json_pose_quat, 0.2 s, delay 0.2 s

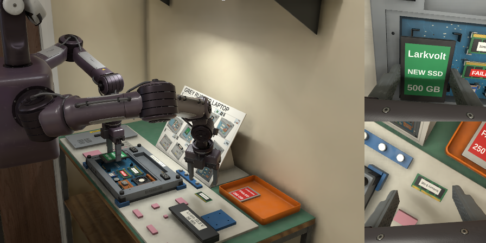R 587 -175 864, 15 18 -97, 64 -77 -4, 77. L 380 159 853, 0 0 -100, 8 -100 0, 69. Base. Camera -70 -1274 1564, 43 83 -36, 89 -46 1
{"right": {"position": [0.587, -0.175, 0.864], "rotation": [0.060, -0.935, -0.335, -0.103], "gripper": 0.077}, "left": {"position": [0.380, 0.159, 0.853], "rotation": [0.002, -0.999, -0.042, 0.001], "gripper": 0.069}, "base": [0.000, 0.000, 0.000]}

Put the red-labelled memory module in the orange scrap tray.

{"right": {"position": [0.526, -0.119, 0.867], "rotation": [0.092, -0.876, -0.463, -0.102], "gripper": 0.037}, "left": {"position": [0.384, 0.146, 0.853], "rotation": [0.000, -0.999, -0.041, 0.001], "gripper": 0.059}}
